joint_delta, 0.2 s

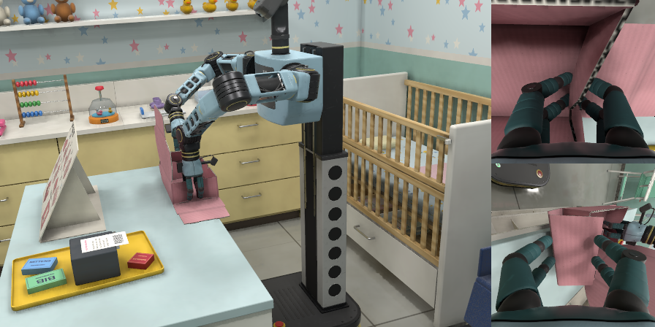R joints 92 77 -117 114 -51 48 100, 388 -191 914, -1 71 -71, -1 71 71, 59, tips 18 -37 131, 19 38 131, -19 37 131, -19 -37 131. L joints 98 24 -126 103 -90 56 166, 418 89 836, 0 0 -100, 0 100 0, 0, tips 20 8 129, 19 -7 129, -19 -6 128, -19 8 129. Torso joints 714. Base. Camera 702 1657 1481, -27 -91 -32, -95 31 -5

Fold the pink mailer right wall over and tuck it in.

R379486534394753527222500t500500500i500500500m500500500r500500500 L486495494489493488499500t500491497i500512495m500515492r500485493 T499 B500500500
